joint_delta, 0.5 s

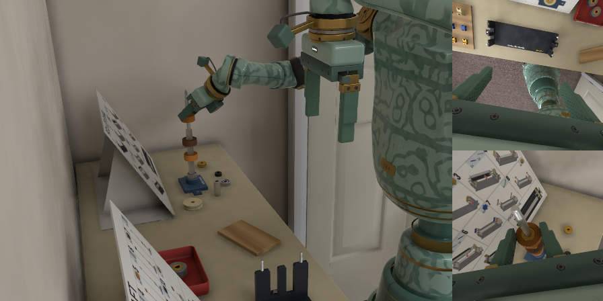R joints 37 50 -34 112 51 -121 -62, 527 -429 226, 51 -57 -64, -74 -67 0, 39. L joints 122 57 -94 108 156 -128 100, 420 278 419, 1 -1 -100, 1 -100 1, 110. Torso joints 368. Base. Camera 722 959 671, -20 -91 -37, -97 23 -4

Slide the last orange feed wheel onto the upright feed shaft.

R483501479481457555495492 L500499500499500500500500 B500500500
